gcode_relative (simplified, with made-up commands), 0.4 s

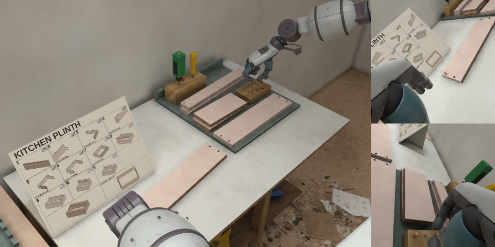R 700 -504 116, 8 3 -100, 70 71 8, 5, tips 24 40 133, 27 76 135, 8 54 93. L 641 421 168, 0 0 -100, -75 66 0, 119, tips 22 14 152, 30 -130 154, 6 -130 154. Base. Camera 189 902 1078, 40 -66 -63, -85 -52 0

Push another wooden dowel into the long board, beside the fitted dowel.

T1 G91 G1 X-18.9 Y-80.3 Z-19.7 A0.0 B0.0 C0.0 S5.0
